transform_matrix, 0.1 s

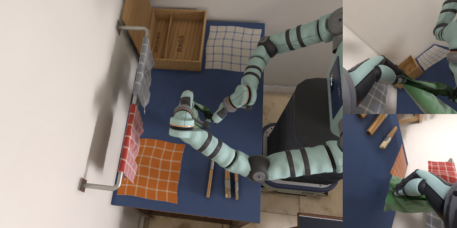R 537 55 108, 56 -29 -78, 45 89 -1, 0, tips 11 37 105, 19 42 106, 2 40 106. L 606 66 290, -4 -37 -93, -11 92 -37, 0, tips 11 -34 105, 19 -41 105, 4 -42 106. Base. Camera 519 560 1364, 13 -37 -92, -99 -12 -9
right matrix: -0.697 0.452 0.557 0.537 0.350 0.892 -0.287 0.055 -0.626 -0.005 -0.779 0.108; gripper: 0.000; thumb: 0.011 0.037 0.105; index: 0.019 0.042 0.106; middle: 0.002 0.040 0.106
left matrix: -0.992 -0.115 -0.043 0.606 -0.090 0.923 -0.374 0.066 0.083 -0.368 -0.926 0.290; gripper: 0.000; thumb: 0.011 -0.034 0.105; index: 0.019 -0.041 0.105; middle: 0.004 -0.042 0.106
base: 0.000 0.000 0.000

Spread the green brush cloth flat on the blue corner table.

right matrix: -0.735 0.436 0.519 0.542 0.353 0.900 -0.257 0.031 -0.579 -0.006 -0.815 0.115; thumb: 0.015 0.057 0.097; index: 0.016 0.029 0.099; middle: 0.004 0.033 0.102
left matrix: -0.987 -0.155 -0.028 0.605 -0.134 0.920 -0.368 0.073 0.083 -0.360 -0.929 0.289; thumb: 0.015 -0.053 0.098; index: 0.016 -0.030 0.100; middle: 0.004 -0.034 0.103
